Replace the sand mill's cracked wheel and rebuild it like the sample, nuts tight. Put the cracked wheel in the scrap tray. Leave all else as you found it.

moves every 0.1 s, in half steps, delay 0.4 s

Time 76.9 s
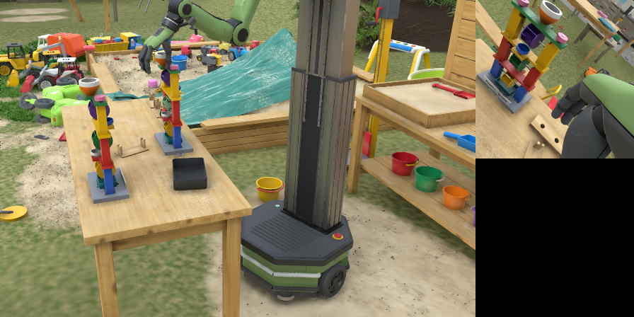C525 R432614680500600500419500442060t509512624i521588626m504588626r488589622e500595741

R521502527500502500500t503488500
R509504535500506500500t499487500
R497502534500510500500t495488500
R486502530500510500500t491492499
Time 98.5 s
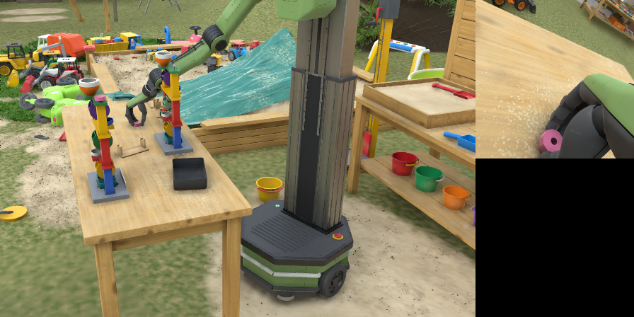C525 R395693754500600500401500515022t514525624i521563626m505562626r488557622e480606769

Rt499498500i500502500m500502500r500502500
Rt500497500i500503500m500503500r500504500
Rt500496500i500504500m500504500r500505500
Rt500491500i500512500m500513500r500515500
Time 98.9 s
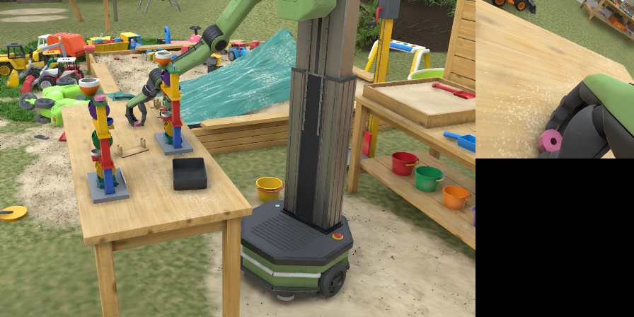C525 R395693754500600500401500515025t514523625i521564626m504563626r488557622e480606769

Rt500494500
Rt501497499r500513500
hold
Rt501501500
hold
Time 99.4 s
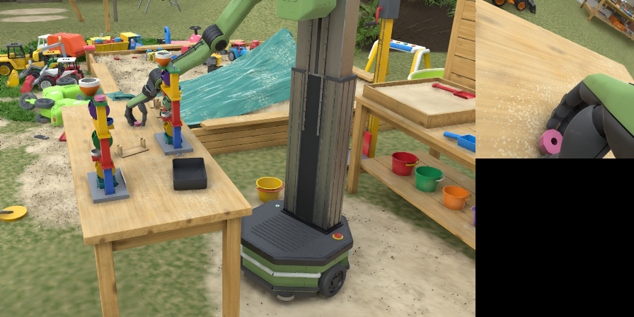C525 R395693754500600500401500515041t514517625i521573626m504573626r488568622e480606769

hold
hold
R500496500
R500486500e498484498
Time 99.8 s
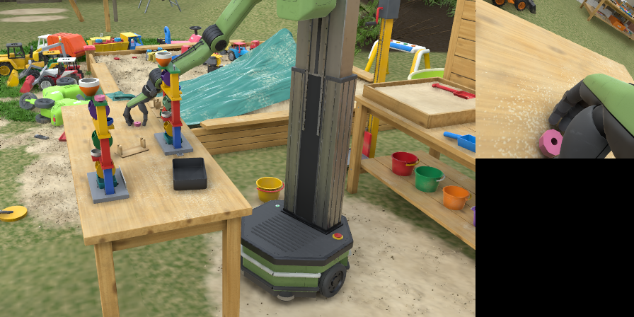C525 R395693754500600500401500515046t515516624i521577626m504577626r488577622e480606769

R500468500e498466498
R500452500e502456502
R502444500e506458511
R502446502e504458509
R502454500e500456502
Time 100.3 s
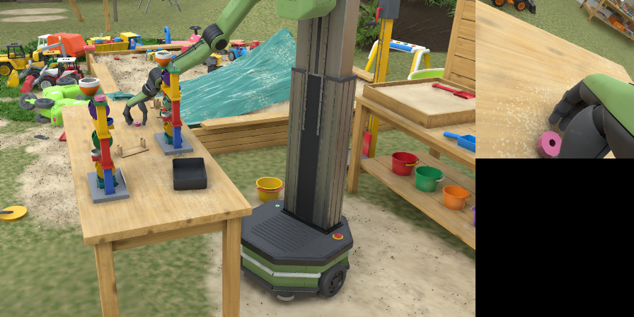C525 R395690754500600500401500515046t515517624i521577626m504577626r488577622e480603769

R500456500e498456498
R498460498e495454493
R500472500e492456488
hold
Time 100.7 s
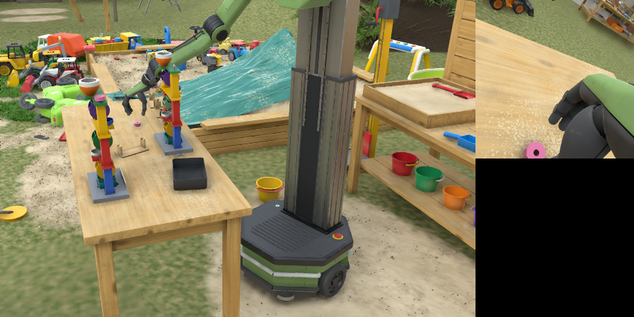C525 R395679754500600500401500515046t515517624i521577626m504577626r488577622e481594770

hold
hold
hold
hold
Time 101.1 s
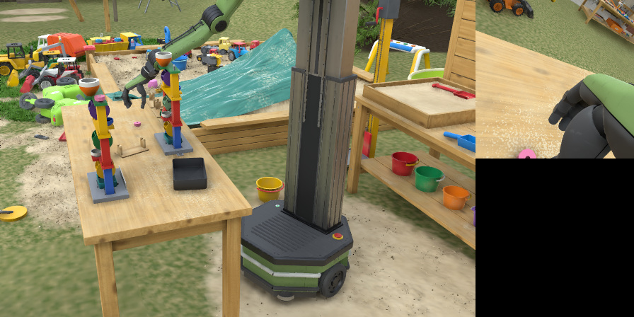C525 R395673754500600500401500515046t515517624i521577626m504577626r488577622e480586768

R497484495502502498500t500494500i500506500m500506500r500506500
R491466492505506497500t500489500i500511500m500511500r500511500
R488444487507508493500
R491430484509508494500
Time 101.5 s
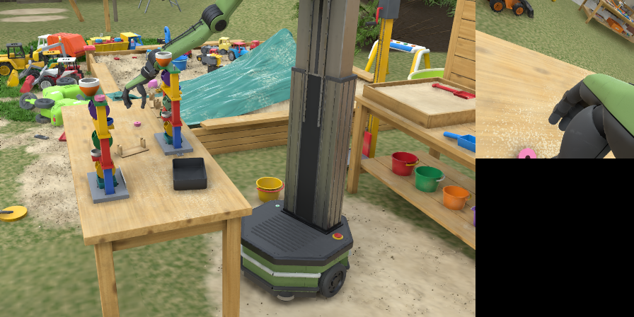C525 R395673754500600500401500515046t515517624i521577626m504577626r488577622e480586768

R496414479509506494500
R507404477511502494500
R518398473511496496500
R531400470512490500500
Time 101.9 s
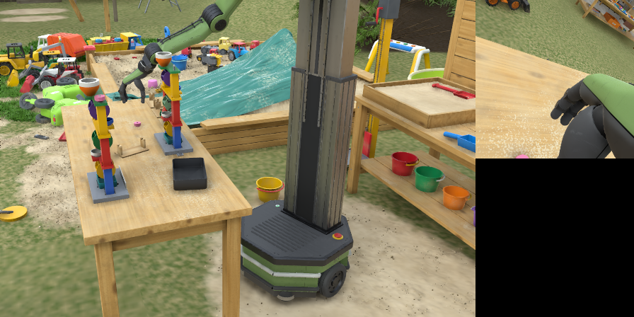C525 R393663752504600504402503520066t515506625i522588626m504588626r487588622e480586771

R545406468510484502500
R553410468510478502500
R562416466509476504500
R567422463507474504500
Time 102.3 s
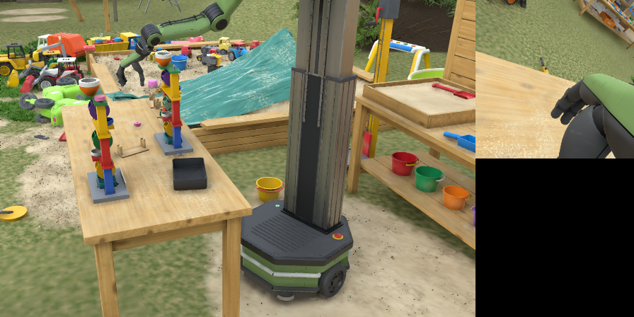C525 R396642747505599512402503518067t515506625i522588626m504588626r488588622e481586776

R573426460504476503500
R574430458502480502500
R573440454493486503500
R565452450487492502500
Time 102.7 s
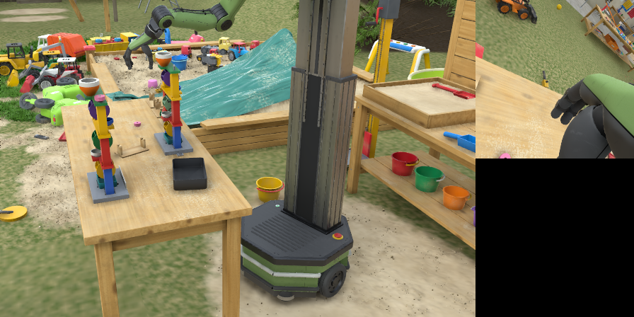C525 R408624741500598519400499502067t515506625i522588626m504588626r488588622e486587783

R553466452484500499500
R538480455481508494500
R522494464483512494500
R511508476485514495500
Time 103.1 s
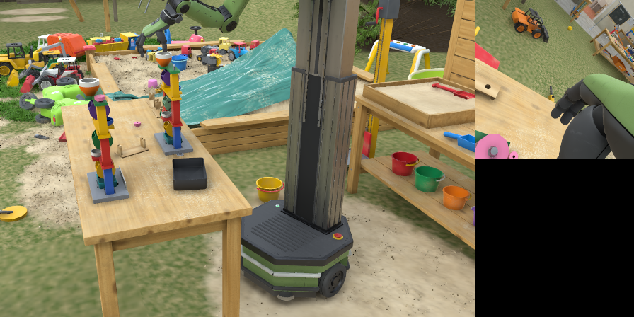C525 R423611732495599515400497491067t515506625i522588626m504588626r488588622e491590784

R504524489491510496500
R503534496494504499500
R500526500
R500510500498500500500
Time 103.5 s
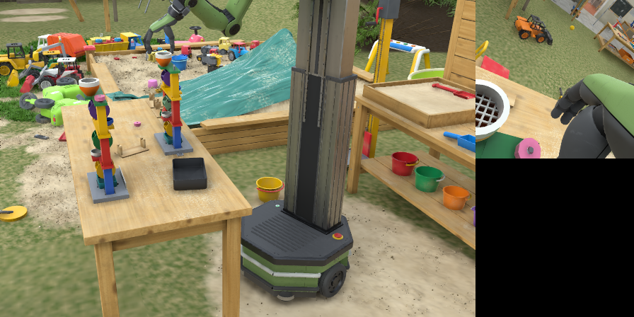C525 R428609724499600503400499498067t515506625i522588626m504588626r488588622e493592779

hold
R500500500500500500500
R501500496500498500500
R499500477500488500500
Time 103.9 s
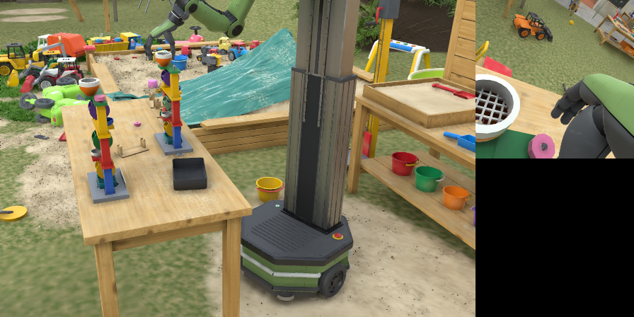C525 R429614724500600500400500500067t515506625i522588626m504588626r488588622e495593779

R495500456500480500500
R483502454500482500500
R472502468
R476502497500504500500
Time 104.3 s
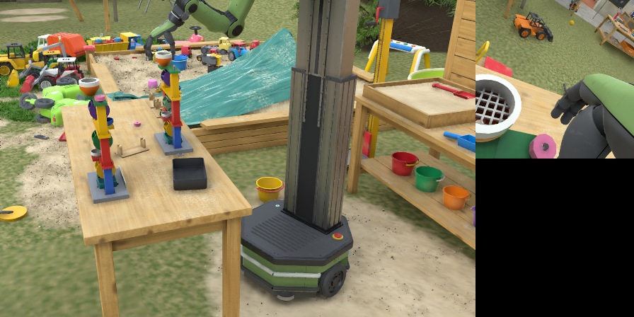C525 R429614722500600500400500497067t515506625i522588626m504588626r488588622e495594778

R487500524500512500500
R499500535500514500500
R503500533500512502500t497501500
R502500531500512500500t492502500
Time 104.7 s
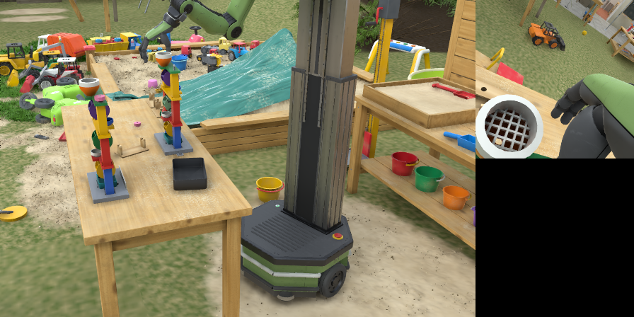C525 R425614715500600500401500490068t515505624i522588626m504588626r488588622e494594771

R499502535502512500500t488503500
R505502538502512500500t486505500
R510502533t485510500
R518502493500490500500t491511500
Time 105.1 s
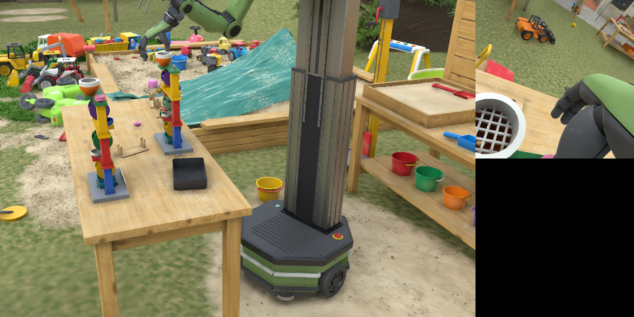C525 R424614721500600500400500501071t525502624i522588626m504588626r488588622e493593776

R522500451500474500500t500503500
R503498433500472500500t505499500
R479498445500482500500t506497500
R473500480500498500500
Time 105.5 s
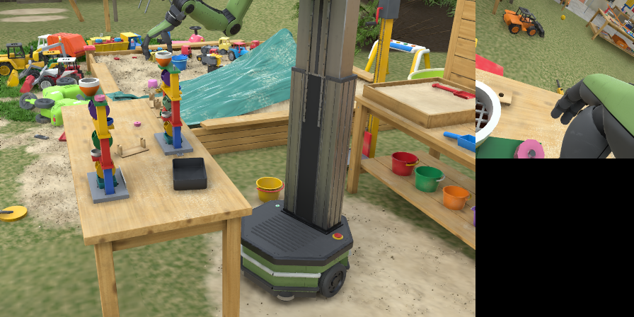C525 R426615727500600500400500504066t509507624i522588626m504588626r488588622e494592780

R485502515500508500500
R498502532500512500500
R505500534500512500500
R503502533500514500500t492503500
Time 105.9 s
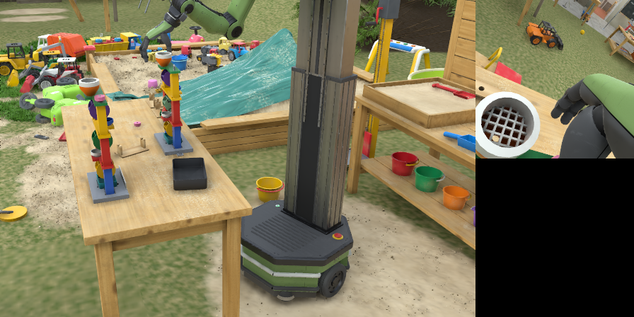C525 R424614716500600500400500491068t515505624i522588626m504588626r488588622e493594772

R499502535500514500500t489505500
R501502535502512500500t488508500
R506502530502508500500t488510500
R517502508500498500500t494510500
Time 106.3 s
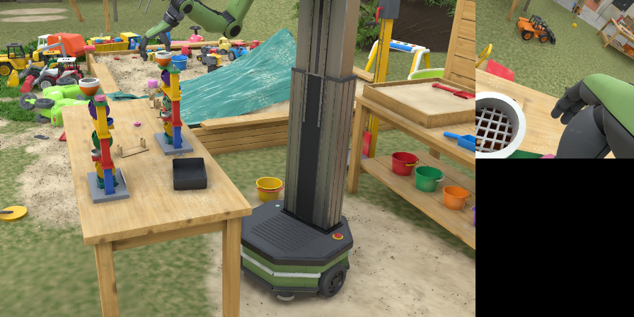C525 R425614722500600500400500500073t523500624i522588626m504588626r488588622e493593776

R526498485500488500500t501502500
R520496482t505498500
hold
R500500498500498500500t503497500
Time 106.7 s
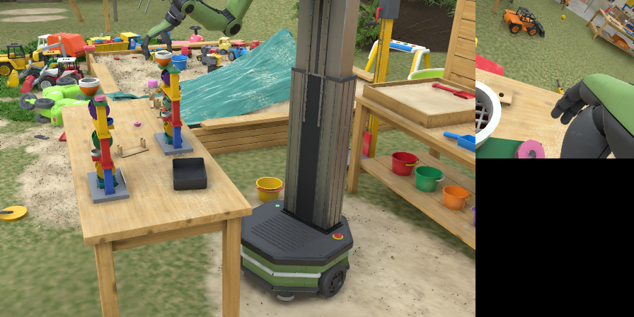C525 R426615727500600500400500506065t510508624i522588626m504588626r488588622e494592781

hold
R500502500
R501500494
R500500471500490500500
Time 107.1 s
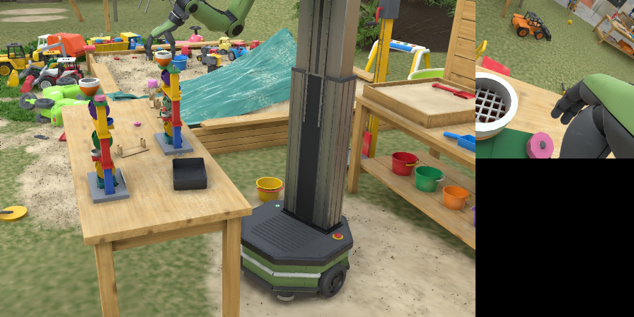C525 R429614725500600500400500501067t514506624i522588626m504588626r488588622e495593780

R496502450498480500500
R483504452500482500500
R471502470
R476500497500504500500
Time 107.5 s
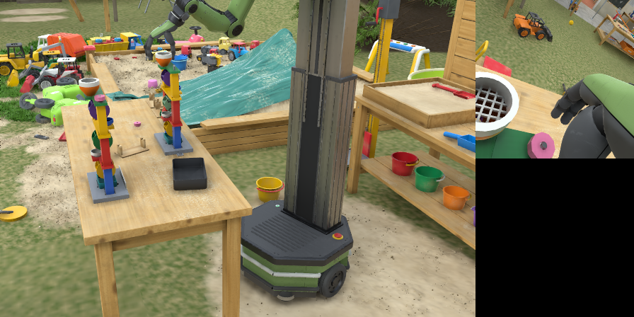C525 R429614723500600500400500498067t515505624i522588626m504588626r488588622e495593778

R488498520498512502500t502505501
R494498531500514502500t502508501
R498500532500514500500t501509501
R498500532500514500500t499509500
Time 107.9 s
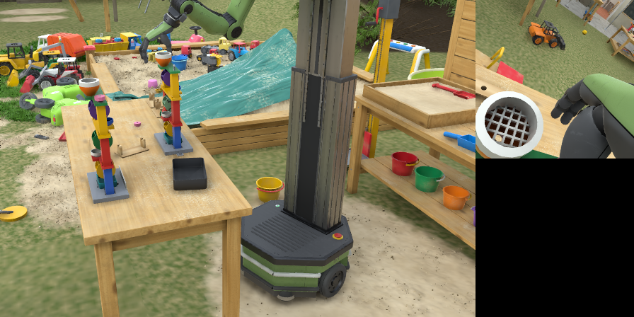C525 R425615716501600500400501491074t513499624i522588626m504588626r488588622e494594771

R495500534500516500500t495510500
R485500532502514500500t492512500
R474500525502512500500t491515500
R465500509t493517500
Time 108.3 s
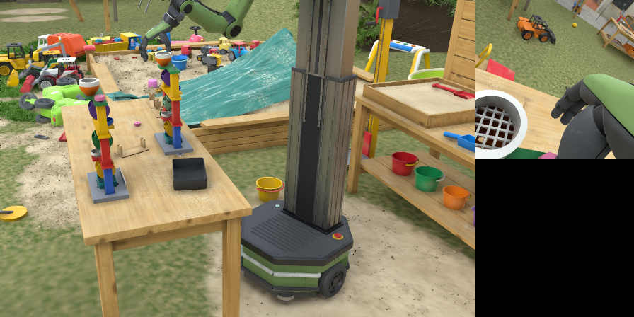C525 R425614722500600500400500501073t522500624i522588626m504588626r488588622e493593776

R467502493t499515500
R476500479500496500500t503510500
R488500471500492500500t505505501
R498502471500488502500t506501501
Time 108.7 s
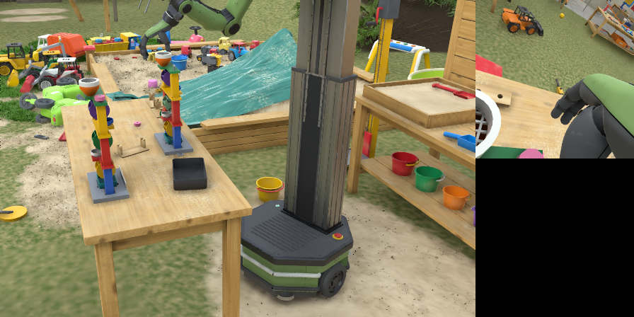C525 R421614727500600500400500509067t510506624i522588626m504588626r488588622e491591778

R506502473500486502500t507496501
R517500479500486500500t505493501
R526498485500490500500t504491500
R529500496500494500500t502489500
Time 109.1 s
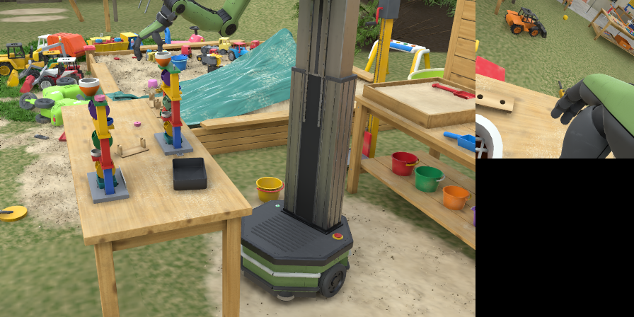C525 R418614722501600500400501504056t511516624i522588626m504588626r488588622e489591774

R529500506t500487500
R526502522500504500500t498485500
R518502532500510500500t495487499
R505502536500514500500t493491499
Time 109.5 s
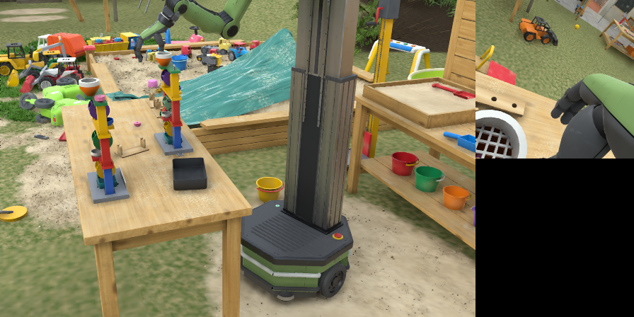C525 R421614717500600500400500495057t519516624i522588626m504588626r488588622e491593772

R495502534500514500500t491496499
R484502527500514500500t491501500
R476500520502512500500t493505500
R472500507t495507500
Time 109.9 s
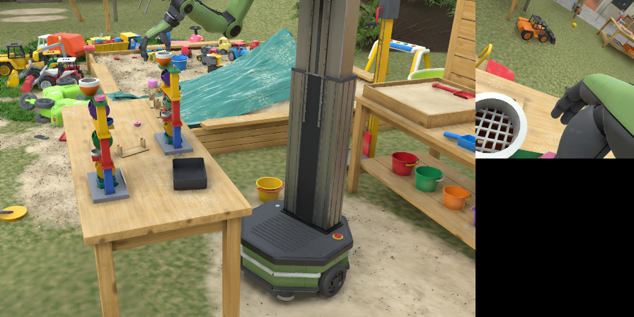C525 R425614722500600500400500501075t521498624i522588626m504588626r488588622e493593777

R471500494t499509500
R475498481500496500500t503509501
R483498472498492500500t507508501
R494498468498488502500t510506501
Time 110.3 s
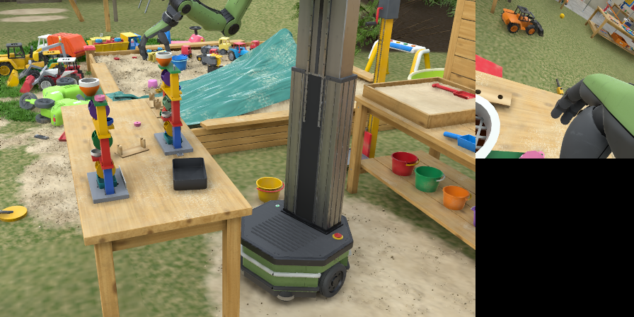C525 R421615726500600500400500508075t509498623i522588626m504588626r488588622e491591778

R507498467498488502500t514502501
R518500473500488500500t515495501
R526500483500490500500t513490501
R530500502t507489501
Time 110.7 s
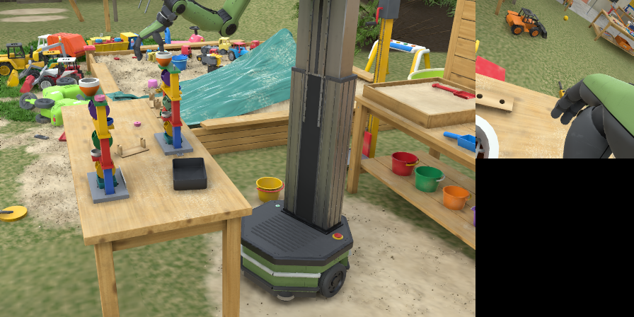C525 R418614722500600500400500502060t504513623i522588626m504588626r488588622e489591773

R528500514t501491500
R520500522500504500500t498495500
R511500527500510500500t496497500
R502500529500514500500t494499500
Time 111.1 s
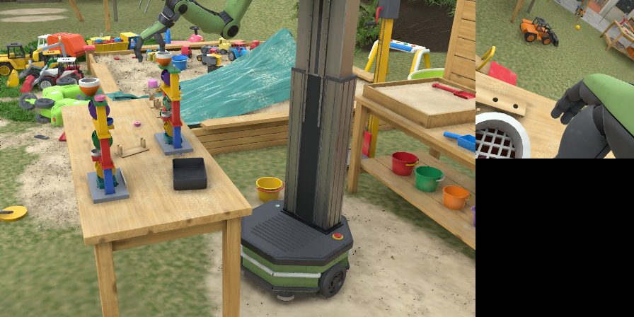C525 R422614717500600500400500495065t521508624i522588626m504588626r488588622e492593772

R494500531502516500500t492501500
R484500529502514500500t490504500
R475500521502512500500t490507500
R468500506t493510500
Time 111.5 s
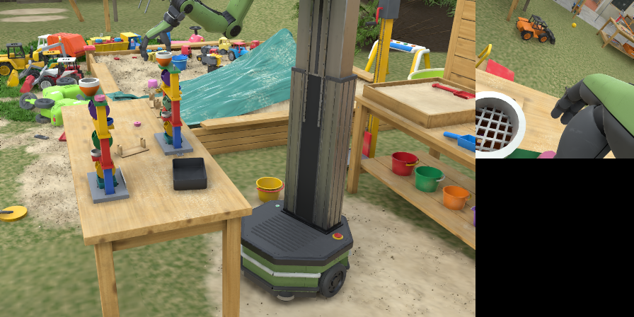C525 R425614722500600499400500501073t523500624i522588626m504588626r488588622e493593777

R467500491500502500500t498510500
R474500476500496500500t502509501
R484498470498490500500t505507501
R497498467498488502500t509505501
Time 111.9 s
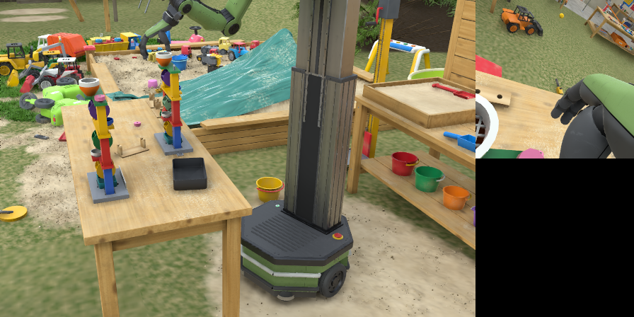C525 R422614727500600500400500509072t510501623i522588626m504588626r488588622e491591778

R506500469498486502500t511500501
R516500473500486500500t512494501
R526500481500490500500t510489501
R529500498500494500500t506487501
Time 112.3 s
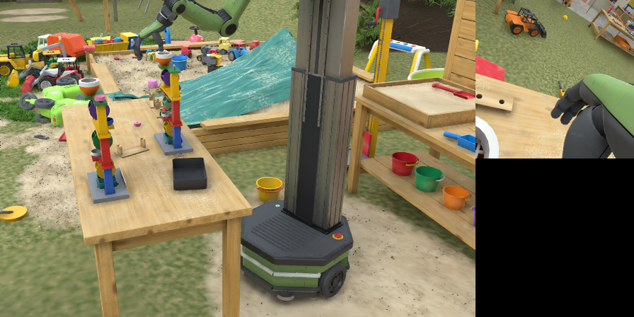C525 R418614722500600500400500503059t506514623i522588626m504588626r488588622e489591773

R528500512t502488500
R520500520500504500500t499491500
R513500527500510500500t496494499
R502500531500514500500t493496499
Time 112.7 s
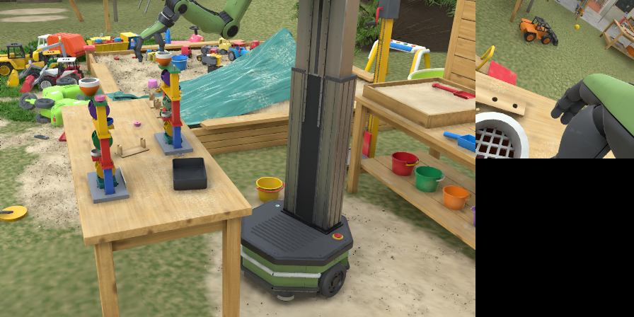C525 R422614717500600500400500495063t520510625i522588626m504588626r488588622e492593772

R494500531500514500500t492499499
R485500525500514500500t491503500
R476500520500512500500t491506500
R468500506t494508500
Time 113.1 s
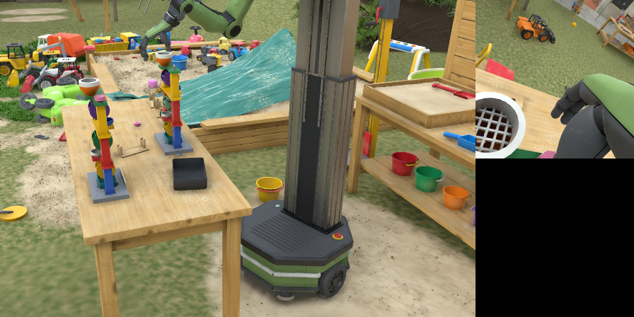C525 R425614722500600500400500501074t522499624i522588626m504588626r488588622e493593777

R467500491t498509500
R474498478500496500500t502509501
R484498470500490500500t506507501
R495498466498486502500t510505501
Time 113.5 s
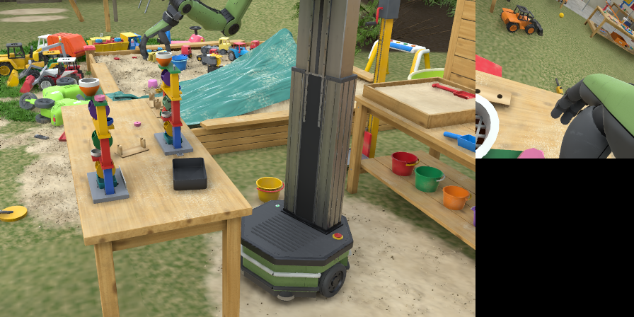C525 R422614727500600500400500509073t510500623i522588626m504588626r488588622e491591778

R505498464498486502500t513501501
R516500471498488500500t514495501
R526500481500490500500t513489501
R529498500t507487501
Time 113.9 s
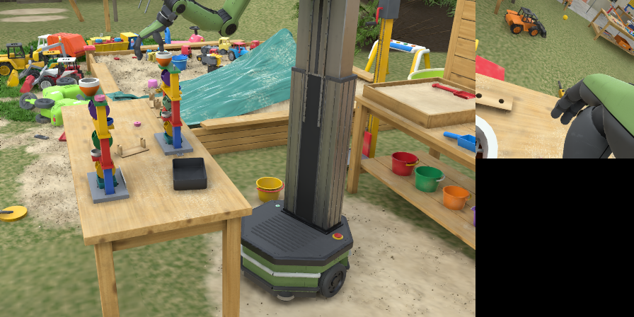C525 R418614722500600500400500503059t505514623i522588626m504588626r488588622e489591773

R528498512t502489500
R518500520500504500500t497495500
R512502523500508500500t494498500
R505500515t493500500
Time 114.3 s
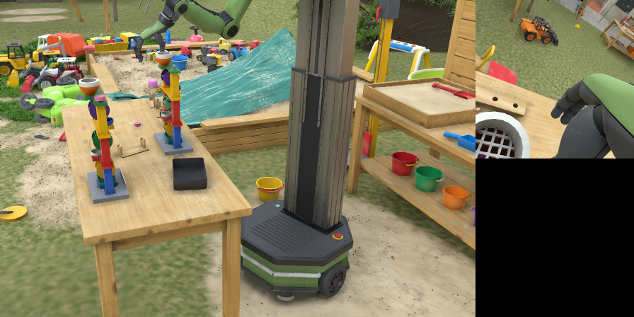C525 R422614717500600500400500495065t521508625i522588626m504588626r488588622e492593772

Rt492502500
Rt491504500
R500500502500500500500t492505500
Rt492506500
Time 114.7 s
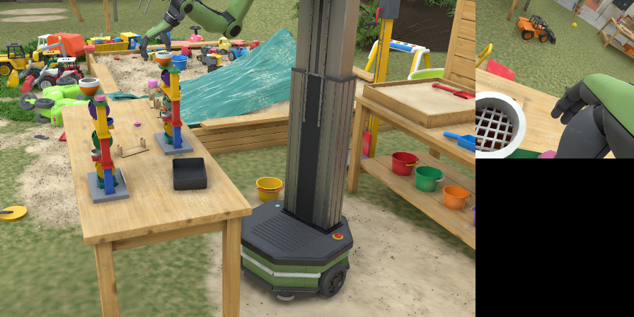C525 R425614721500600500400500499071t522501624i522588626m504588626r488588622e493593775

Rt494507500
R495500505500502500500t495507500
R491500516500508500500t496508500
R485500523500514500500t497509500
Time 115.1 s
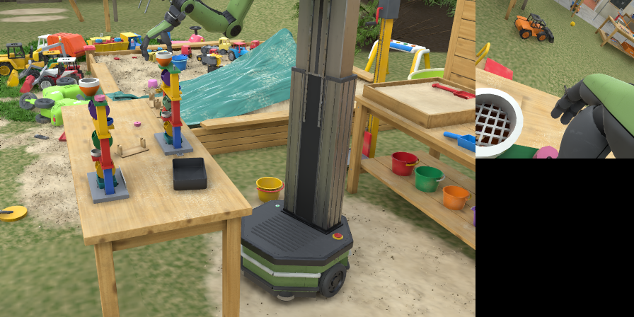C525 R426614722500600500400500499072t515501624i522588626m504588626r488588622e494593777

R477500522500514500500t499510500
R471500512500510500500t501509500
R470500498t503508500
R473498484500500500500t505505500
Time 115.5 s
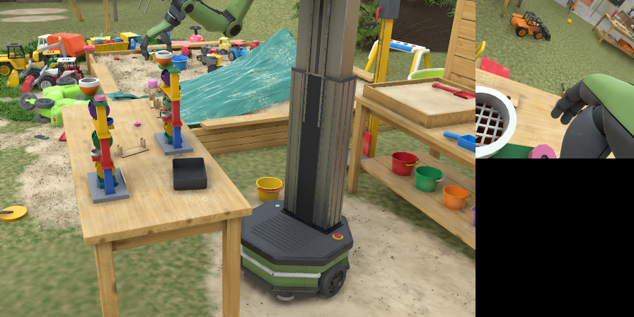C525 R425614725500600500400500505070t510503624i522588626m504588626r488588622e493592778

R480498476500494500500t506502500
R490498469500488500500t508500501
R501500467500486500500t509496501
R510500469498486500500t509493501
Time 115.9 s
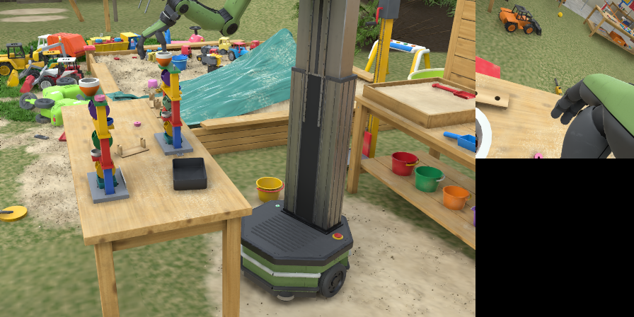C525 R419614726500600500400500509062t509511623i522588626m504588626r488588622e490591777

R521500476498488502500t508489501
R527498489500490502500t503489500
R528498504t500492500
R524500513500500500500t498494500
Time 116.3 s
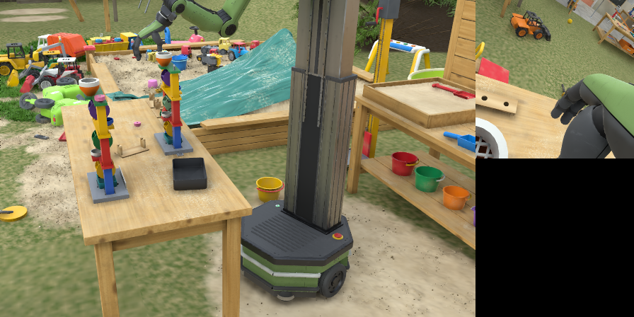C525 R418614719501600500400501500059t517514624i522588626m504588626r488588622e489592772

R516502520500506500500t495497500
R507500526500512500500t494500500
R498500530500514500500t494503500
R490500529500516500500t495506500
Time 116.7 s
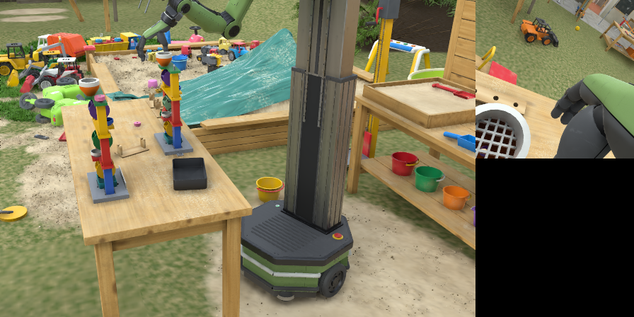C525 R424614719500600500400500495071t521502625i522588626m504588626r488588622e493593774

R479500522500514500500t497508500
R473500511500510500500t500507500
R472498496t502507500
R475498485500500500500t504505500
